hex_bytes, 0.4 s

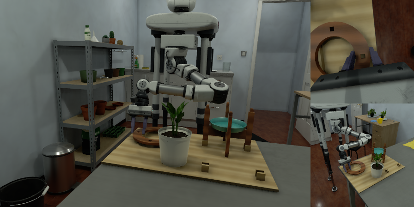R -73 352 975, -9 89 -45, -99 -1 16, 42. Camera 390, 0 22 98, 100 -2 0

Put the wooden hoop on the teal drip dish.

8787EB709800800800B4D
